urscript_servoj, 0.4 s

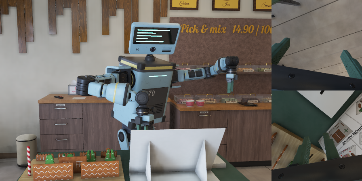R joints 102 75 -100 119 -96 80 -59, 375 -371 968, 0 0 -100, 97 25 0, 28. L joints 110 72 -78 102 97 -108 52, 415 431 1151, 0 -1 -100, -35 94 -1, 110. Torso joints 495. Base. Camera 1323 -1241 1367, -75 65 -12, 66 76 0
servoj([1.7760, 1.3019, -1.7442, 2.0814, -1.6717, 1.4028, -1.0303]) # right
rq_move(189) # right
servoj([1.9243, 1.2568, -1.3598, 1.7838, 1.6933, -1.8861, 0.9120]) # left
rq_move(0) # left
set_torso([0.495])
set_base([0.000, 0.000, 0.0000])

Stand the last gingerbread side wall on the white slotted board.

servoj([1.7423, 1.5638, -1.7094, 2.0452, -1.6580, 1.3962, -1.0590]) # right
